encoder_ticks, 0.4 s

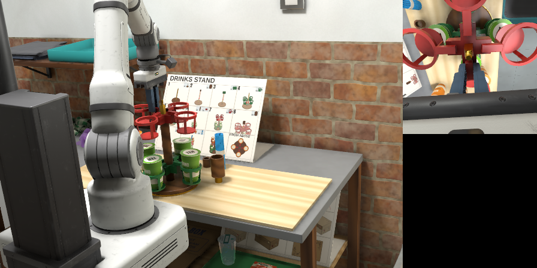R joints -28 19 106 0 55 -65, 493 231 268, 0 0 -100, -100 -6 0, 11. Torso joints 538. Camera -749 -794 714, 78 54 -32, 54 -84 -8
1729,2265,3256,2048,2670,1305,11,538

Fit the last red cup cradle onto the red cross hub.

1728,2271,3260,2048,2660,1305,23,538
